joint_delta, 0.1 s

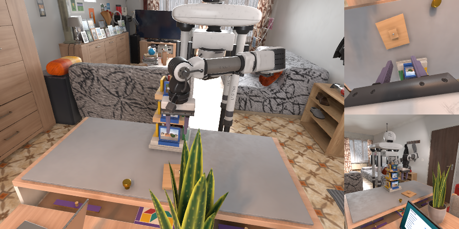R joints -43 109 87 108 69 88 -69, 689 -104 180, -5 -1 -100, 9 -100 1, 50. Torso joints 675. Base. Camera 1321 -32 568, -88 -13 -46, -16 99 3

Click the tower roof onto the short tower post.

R485493558540653405448500 B500500500
